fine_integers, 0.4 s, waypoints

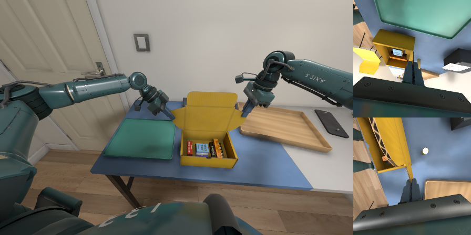R 573 -140 191, -3 14 -99, 98 22 0, 2. L 505 162 156, 13 -61 -78, 98 21 0, 2. Base. Head 17 40. Camera 111 24 501, 73 22 -64, 28 -96 0
57259,-13996,19074,-18902,-23674,-1367,208,50531,16177,15644,16146,19924,-5652,248,0,0,0,2889,6993

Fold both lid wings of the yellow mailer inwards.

56741,-14092,19074,-20315,-22529,-1445,0,49856,15972,15644,14837,20725,-5196,19,-12,-16,0,2898,6980
